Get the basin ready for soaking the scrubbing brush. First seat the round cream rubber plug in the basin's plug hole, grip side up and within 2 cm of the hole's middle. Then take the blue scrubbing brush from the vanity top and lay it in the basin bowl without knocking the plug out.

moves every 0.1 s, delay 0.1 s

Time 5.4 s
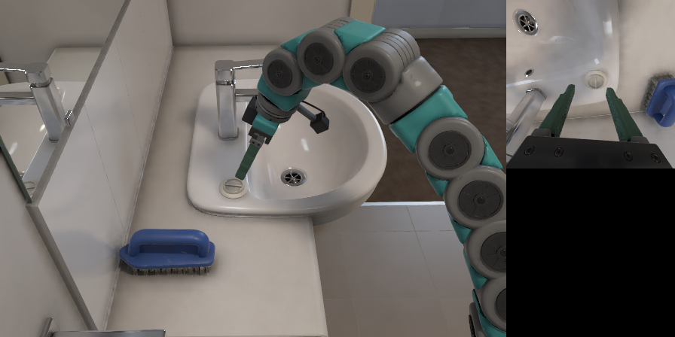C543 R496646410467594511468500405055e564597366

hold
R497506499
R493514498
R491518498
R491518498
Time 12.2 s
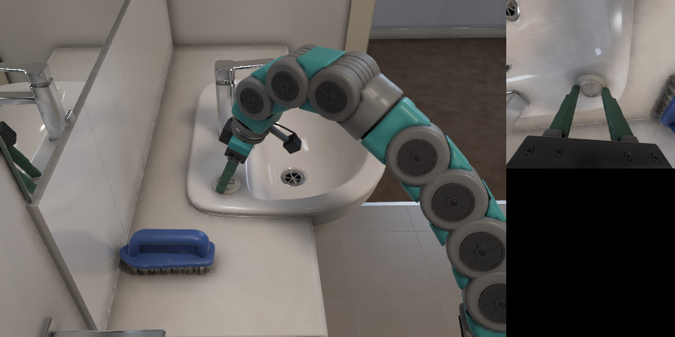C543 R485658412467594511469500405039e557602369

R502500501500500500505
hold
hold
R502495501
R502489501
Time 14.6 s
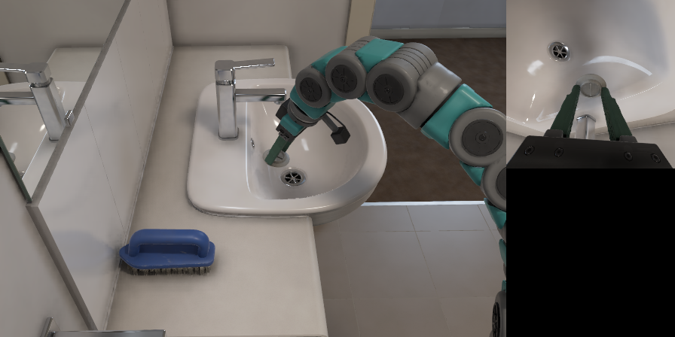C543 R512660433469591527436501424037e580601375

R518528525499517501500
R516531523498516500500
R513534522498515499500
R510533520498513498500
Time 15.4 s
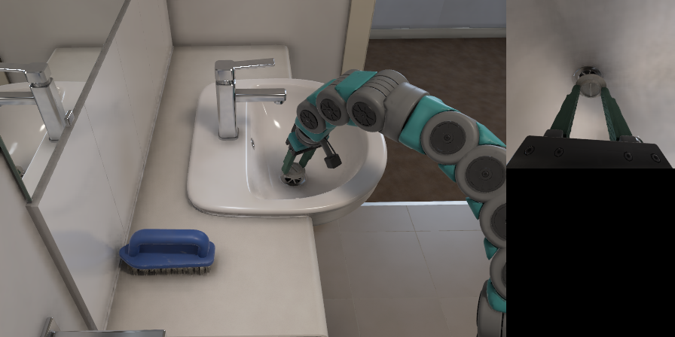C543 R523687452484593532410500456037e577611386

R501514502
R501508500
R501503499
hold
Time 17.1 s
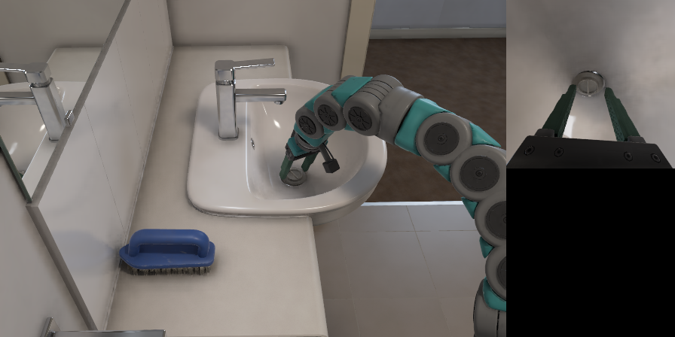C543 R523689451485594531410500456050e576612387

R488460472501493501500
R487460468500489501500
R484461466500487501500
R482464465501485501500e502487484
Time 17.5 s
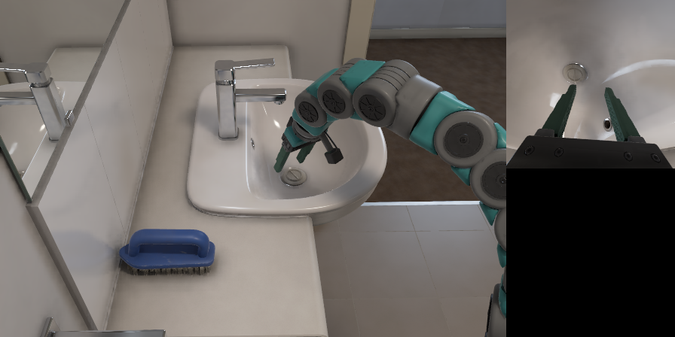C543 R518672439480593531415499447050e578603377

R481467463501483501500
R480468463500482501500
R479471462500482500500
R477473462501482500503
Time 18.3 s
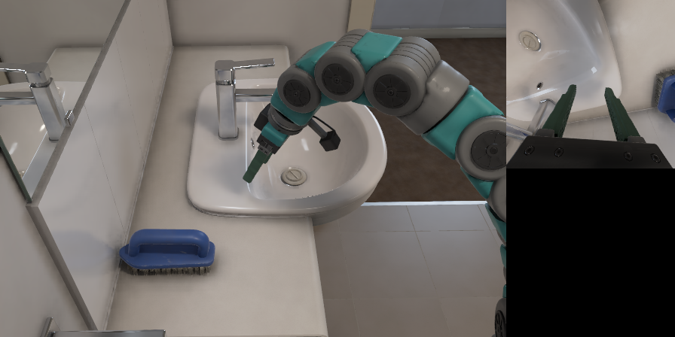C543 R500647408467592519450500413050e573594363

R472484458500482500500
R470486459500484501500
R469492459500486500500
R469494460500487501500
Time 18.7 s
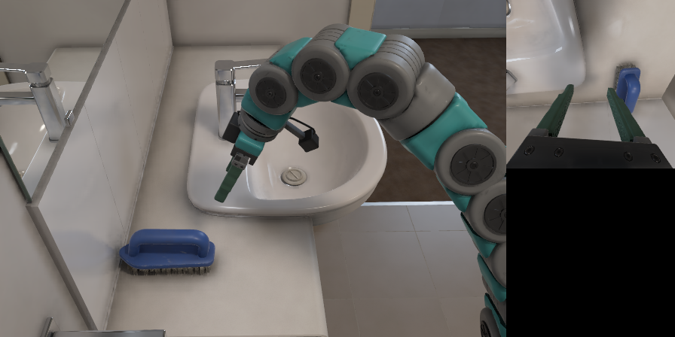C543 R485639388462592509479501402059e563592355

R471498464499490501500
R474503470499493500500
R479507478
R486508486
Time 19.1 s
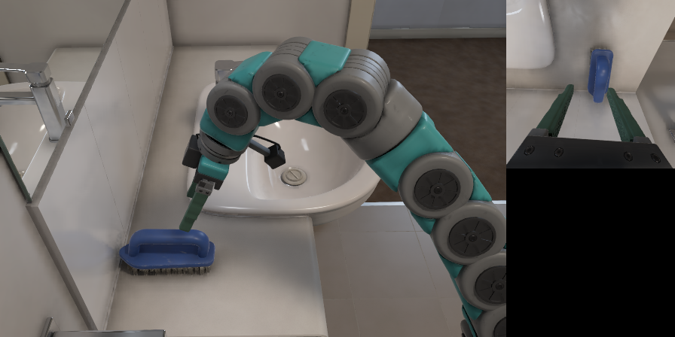C543 R472638372461592503494501400059e551594349

R494505493
hold
hold
hold
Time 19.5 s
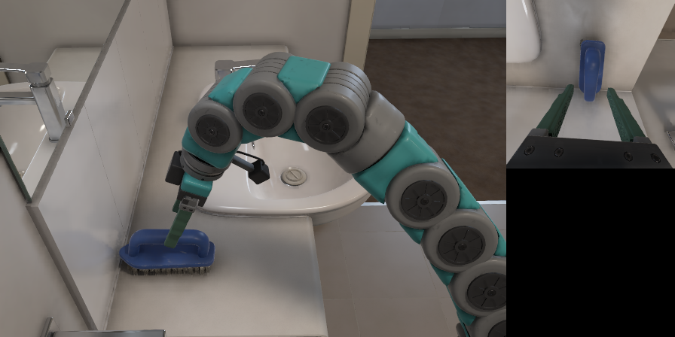C543 R468640368462592502495500400059e548595347

R497506501500498500500
R493514501500498500495
R492517501500499501500
R494516500500499501493
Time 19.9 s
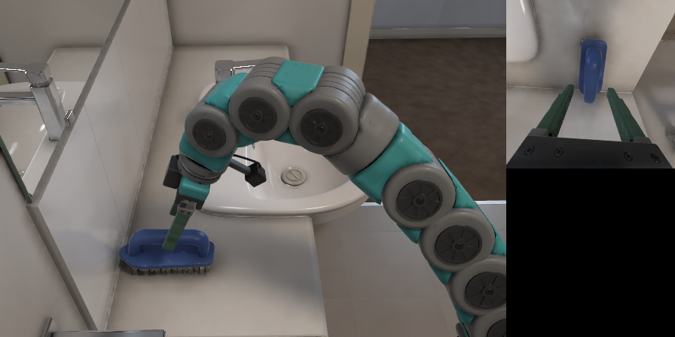C543 R466644368462592502497500400059e547596348

R496513500
R497508501500500500495
R499504500
hold
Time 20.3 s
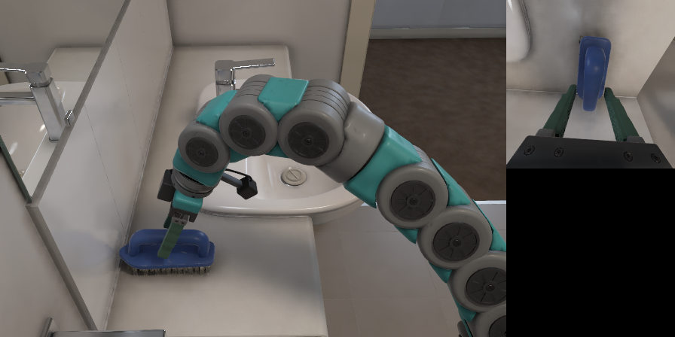C543 R463650368461592501498500400048e547598349

hold
R502498500500500500493
hold
R501499500500500500493
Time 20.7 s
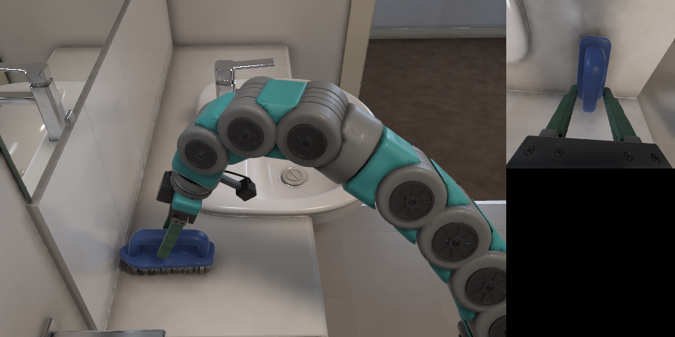C543 R463650368461592501498500400041e546598349

hold
R501499500500500501493
hold
R502499501500500500493
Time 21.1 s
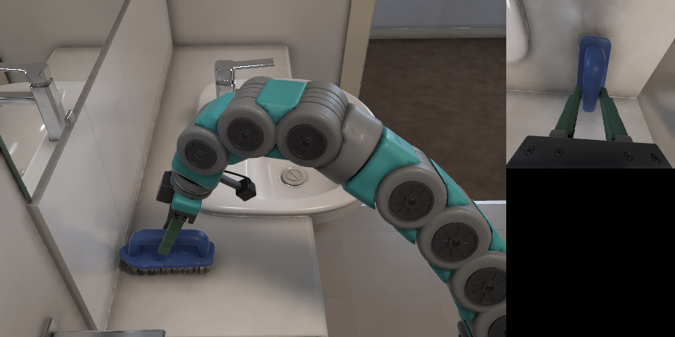C543 R463650368461592501498500400027e547598349

hold
R501498500
R501494500
R502488500500500500493
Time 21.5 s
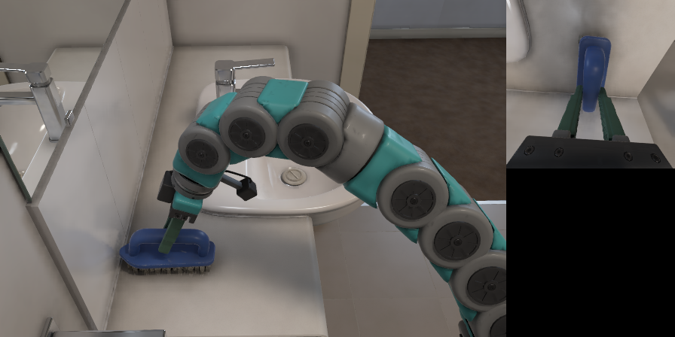C543 R463650368461592501498500400025e547598349

R505482500500500500504
R509479500
R511482500
R510485500
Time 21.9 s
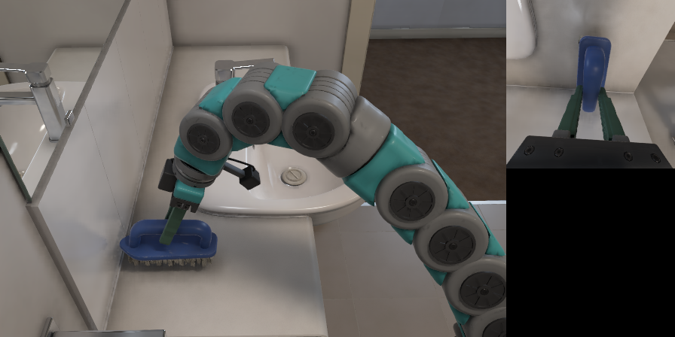C543 R465644368461592501498500400025e546596348

R506491500
hold
hold
hold
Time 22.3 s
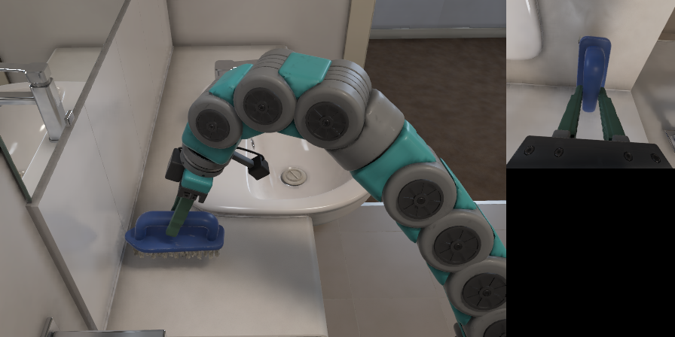C543 R467640368461592501498500400025e548595347

hold
R512495509500501500500
R523492519500502500500
R532490528500505500500
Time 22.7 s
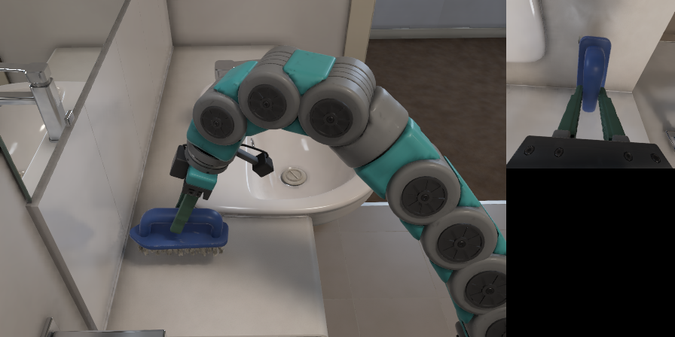C543 R470639371461592502497500400025e549595348

R536490533500508500500
R539490536500510500500
R539493538501512499500
R537496539501513499500
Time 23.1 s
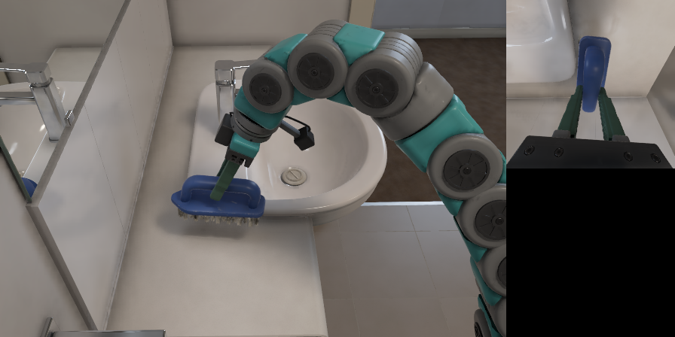C543 R486635386462592507484500401025e562591354

R537498540501514500500
R536501542501515500500e523502515
R534503543500515500500e520504516
R532508543500515500500e517505515
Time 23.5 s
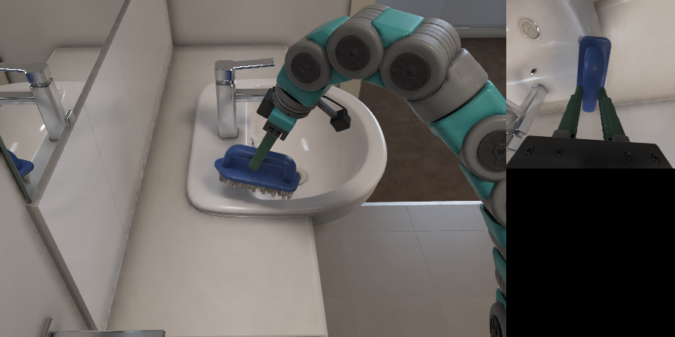C543 R502636404464592515463501407025e573591360

R531512543501516500500e517506515
R527517542501515500500e514508515
R525523541501513500500e513511518
R521527540501512501500e511514520
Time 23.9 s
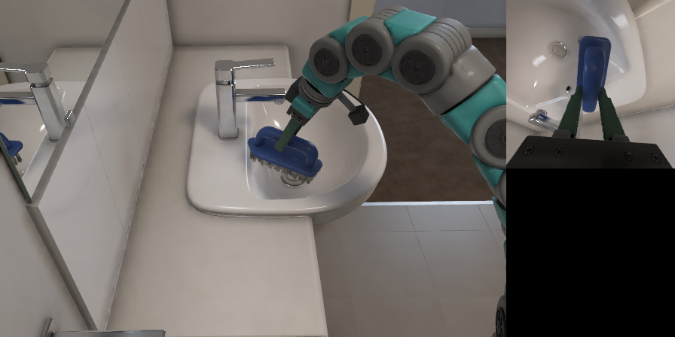C543 R516643424469592524442502419025e580593367

R517530537500511501500e507514519
R513536532500508500500e504515519
R508537527501505500500
R505534520500503500500
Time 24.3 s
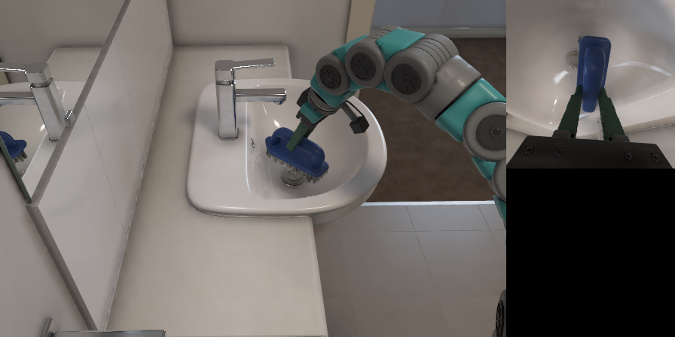C543 R522658439473592528431502428025e584600376

R502530514
R500526508
R501521505500500500500
R501515502
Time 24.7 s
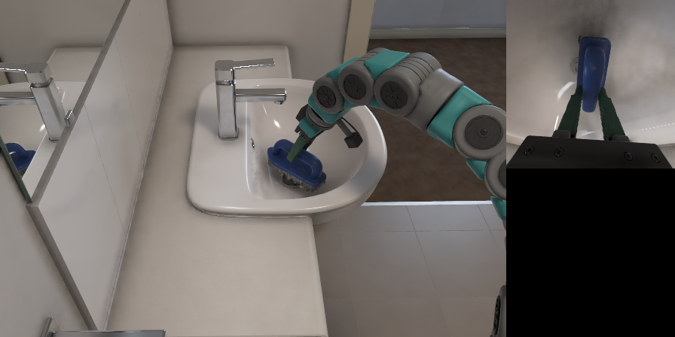C543 R523672446473592529430502429025e585606382

R500509500
R500504499
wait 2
R500501499500500500527
hold
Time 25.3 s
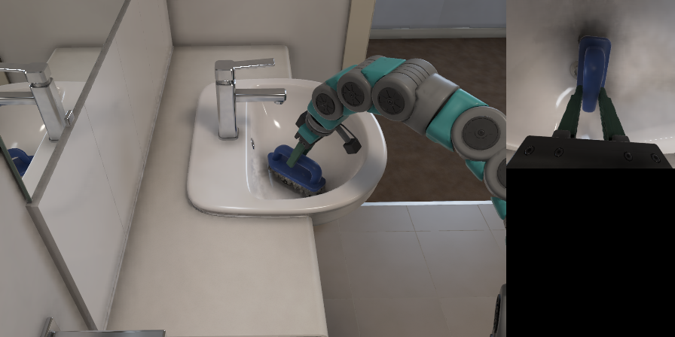C543 R523675446474592528429501429025e585608384

hold
hold
hold
hold
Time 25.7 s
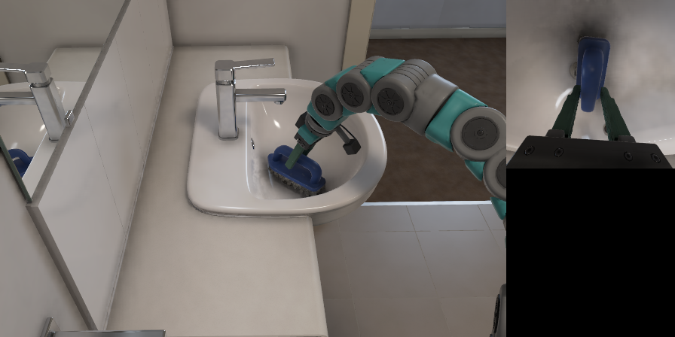C543 R523676446474592528429501429039e585608384

hold
hold
R502494498
R505485495
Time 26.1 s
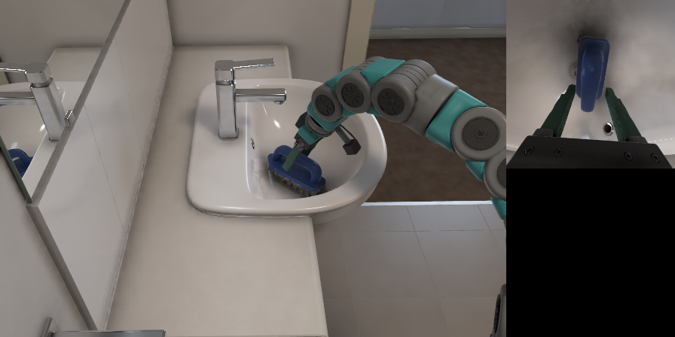C543 R523676446474592528429501429052e585608384

R509475492
R512469489
R515465486
R518462485
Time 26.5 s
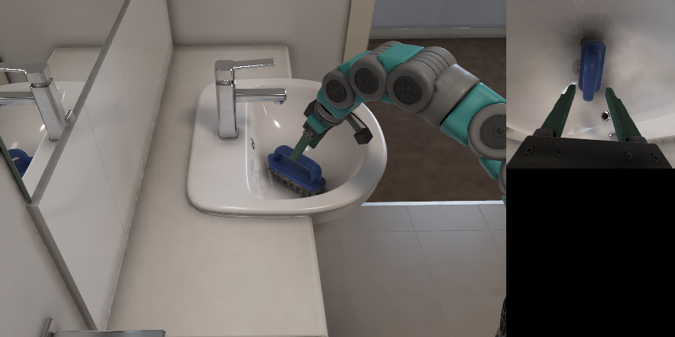C543 R527664442473592528429501429052e588603380

R521463483
R522467483500500500500
R521472484
R519476487
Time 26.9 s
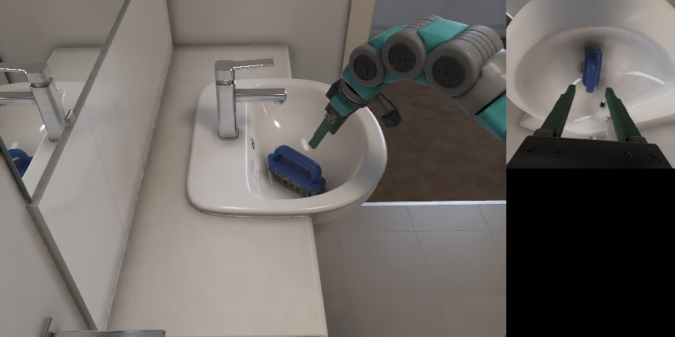C543 R535650435473592529429501429052e596596372

R512485491
R505495495
R501499499
hold
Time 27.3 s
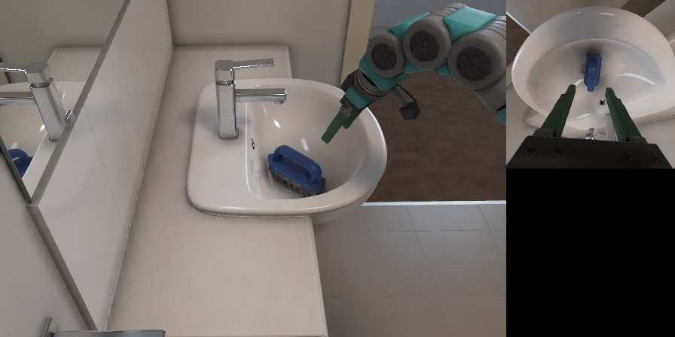C543 R541643431473592529430502429052e600593368

hold
hold
hold
hold
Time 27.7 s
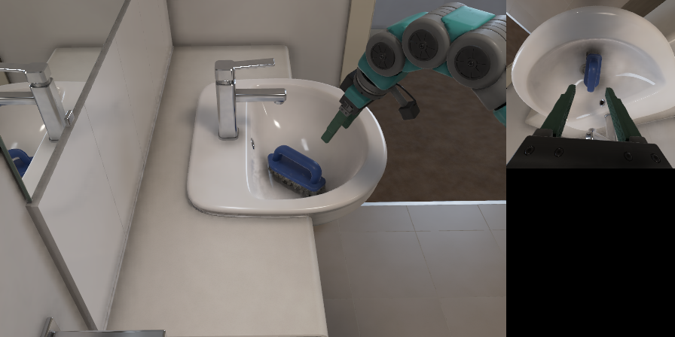C543 R541643431473592528430501429052e599593368

hold
hold
hold
hold
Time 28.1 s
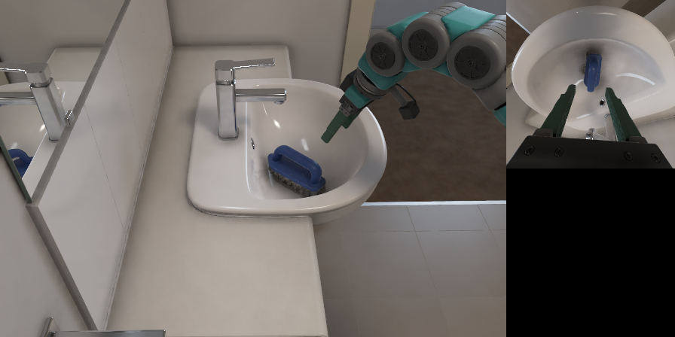C543 R541643431473592528430501429052e599593369

done
